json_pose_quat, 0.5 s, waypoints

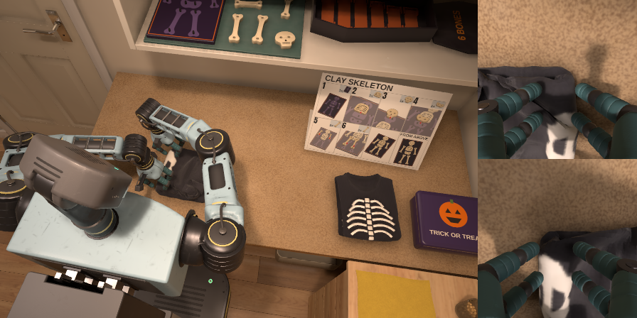R 476 56 49, -1 -16 -99, -7 -98 16, 34, tips 19 -26 130, 19 24 130, -19 24 130, -19 -24 130. L 342 61 49, 0 -15 -99, 7 99 -15, 34, tips 19 26 130, 19 -24 130, -19 -24 130, -19 24 130. Base. Camera -108 -306 1164, 47 9 -88, 19 -98 0
{"right": {"position": [0.476, 0.056, 0.049], "rotation": [0.081, 0.996, -0.034, -0.001], "gripper": 0.034, "thumb": [0.019, -0.026, 0.130], "index": [0.019, 0.024, 0.130], "middle": [-0.019, 0.024, 0.130], "ring": [-0.019, -0.024, 0.130]}, "left": {"position": [0.342, 0.061, 0.049], "rotation": [0.002, 0.034, 0.996, -0.076], "gripper": 0.034, "thumb": [0.019, 0.026, 0.130], "index": [0.019, -0.024, 0.130], "middle": [-0.019, -0.024, 0.130], "ring": [-0.019, 0.024, 0.130]}, "base": [0.000, 0.000, 0.000]}

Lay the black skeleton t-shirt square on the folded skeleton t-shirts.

{"right": {"position": [0.476, 0.057, 0.029], "rotation": [0.080, 0.996, -0.034, 0.001], "gripper": 0.044, "thumb": [0.019, -0.030, 0.131], "index": [0.019, 0.030, 0.131], "middle": [-0.019, 0.030, 0.131], "ring": [-0.019, -0.030, 0.131]}, "left": {"position": [0.345, 0.062, 0.030], "rotation": [0.001, 0.020, 0.997, -0.078], "gripper": 0.044, "thumb": [0.019, 0.030, 0.131], "index": [0.019, -0.030, 0.131], "middle": [-0.019, -0.030, 0.131], "ring": [-0.019, 0.030, 0.131]}}
